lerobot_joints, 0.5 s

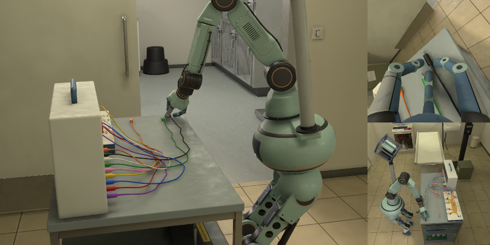R joints 2 23 133 -108 36 -22, 422 -159 23, 37 -58 -73, -40 61 -69, 23, tips 0 -19 147, 17 10 147, -17 10 147. Torso joints 272. Base. Camera 329 1868 621, 2 -95 -30, -100 -1 -1
{"j1.pos": 2.3, "j2.pos": 23.0, "j3.pos": 133.3, "j4.pos": -108.2, "j5.pos": 36.1, "j6.pos": -22.2, "grip.pos": 16, "thumb_x.pos": 0.0, "thumb_y.pos": -19.2, "thumb_z.pos": 146.6, "index_x.pos": 17.2, "index_y.pos": 10.0, "index_z.pos": 146.7, "middle_x.pos": -17.3, "middle_y.pos": 10.0, "middle_z.pos": 146.8, "t1.pos": 272.3, "forward.pos": 0.0, "left.pos": 0.0, "turn_left.pos": 0.0}

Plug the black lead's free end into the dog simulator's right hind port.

{"j1.pos": 2.9, "j2.pos": 24.6, "j3.pos": 132.9, "j4.pos": -110.9, "j5.pos": 36.3, "j6.pos": -20.2, "grip.pos": 15, "thumb_x.pos": 0.0, "thumb_y.pos": -19.0, "thumb_z.pos": 146.6, "index_x.pos": 11.1, "index_y.pos": 7.2, "index_z.pos": 146.2, "middle_x.pos": -11.3, "middle_y.pos": 6.9, "middle_z.pos": 146.2, "t1.pos": 272.2, "forward.pos": 0.0, "left.pos": 0.0, "turn_left.pos": 0.0}
